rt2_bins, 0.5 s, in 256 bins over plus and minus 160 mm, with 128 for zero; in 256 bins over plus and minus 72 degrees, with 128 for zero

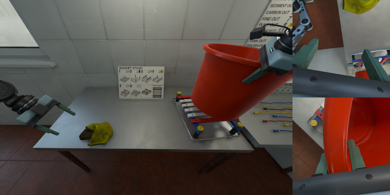R 516 -387 435, 37 -1 -93, 84 -42 33, 26. L 437 359 255, 0 -57 -82, 94 -29 20, 84. Base. Head 0 40. Camera 180 0 614, 77 0 -64, 0 -100 0

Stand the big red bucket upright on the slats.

0 143 112 118 126 124 156 255 128 128 128 128 128 128 59 128 128 128 128 128
